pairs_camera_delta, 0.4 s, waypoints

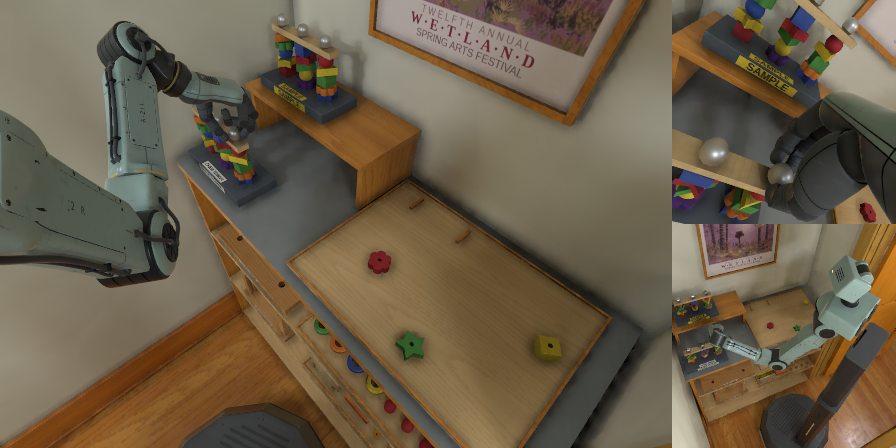R -234 -211 831, 7 62 78, 88 -41 25, 22, tips 19 34 149, 31 75 150, 8 76 150, -14 50 70. Base. Camera 678, 0 -64 -76

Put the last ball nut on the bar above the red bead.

position x=+1 y=+1 z=-1 rotation rx=-0.5 ry=-24.2 rz=-27.6 grip=+5 thumb thumb_x=+0 thumb_y=-3 thumb_z=+0 index index_x=+0 index_y=+3 index_z=+0 middle middle_x=+0 middle_y=+3 middle_z=+0 ring ring_x=+0 ring_y=+0 ring_z=+0 | base forward=+0 left=+0 turn_left=+0.0
